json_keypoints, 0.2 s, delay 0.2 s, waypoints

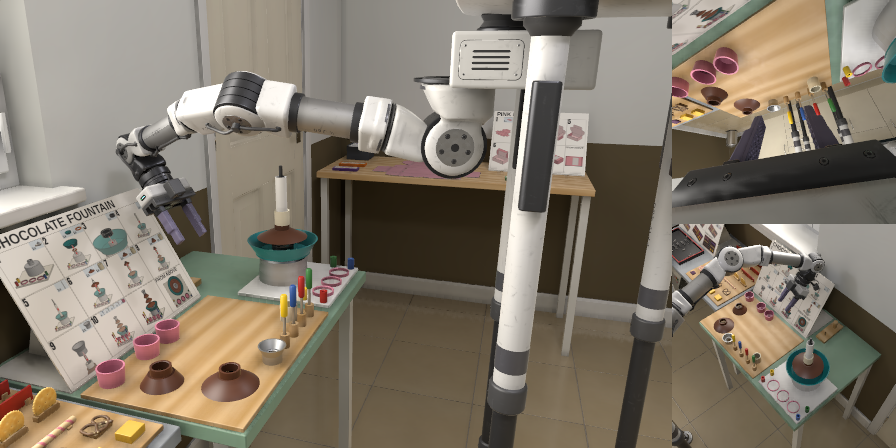R 778 -42 201, -61 16 -78, -26 -96 0, 54. Base. Camera 176 947 562, 26 -92 -29, -96 -27 0
{"arm": {"points": [850.6, -61.5, 294.7, 787.5, -6.3, 201.2, 768.1, -77.7, 201.5]}, "base": [0.0, 0.0, 0.000]}

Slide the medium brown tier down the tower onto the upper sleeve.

{"arm": {"points": [829.7, -17.9, 273.8, 768.8, 39.4, 180.1, 746.9, -31.3, 180.4]}, "base": [0.2, 0.0, 0.000]}
